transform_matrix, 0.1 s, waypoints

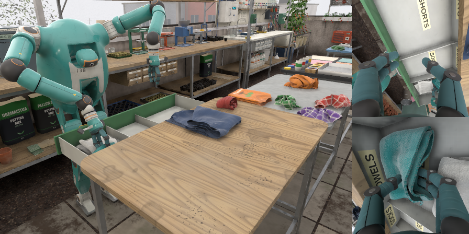R 538 -170 732, 55 3 -84, -84 -4 -55, 30, tips 0 -25 146, 12 23 147, -12 23 147. L 408 261 942, 1 0 -100, 94 -33 0, 49, tips 0 34 146, 12 -33 147, -12 -32 147. Base. Camera 1474 -659 1317, -64 66 -39, 72 70 -1
right matrix: 0.045 -0.836 0.547 0.538 -0.999 -0.036 0.027 -0.170 -0.003 -0.548 -0.836 0.732; gripper: 0.030; thumb: 0.000 -0.025 0.146; index: 0.012 0.023 0.147; middle: -0.012 0.023 0.147
left matrix: 0.329 0.944 0.005 0.408 0.944 -0.329 0.005 0.261 0.006 0.004 -1.000 0.942; gripper: 0.049; thumb: 0.000 0.034 0.146; index: 0.012 -0.033 0.147; middle: -0.012 -0.032 0.147
base: 0.000 0.000 0.000

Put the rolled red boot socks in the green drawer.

right matrix: 0.045 -0.828 0.560 0.517 -0.999 -0.036 0.027 -0.169 -0.002 -0.560 -0.828 0.747; gripper: 0.033; thumb: 0.000 -0.026 0.146; index: 0.012 0.023 0.146; middle: -0.012 0.025 0.147
left matrix: 0.329 0.944 0.005 0.407 0.944 -0.329 0.005 0.260 0.006 0.004 -1.000 0.941; gripper: 0.050; thumb: 0.000 0.033 0.146; index: 0.012 -0.032 0.147
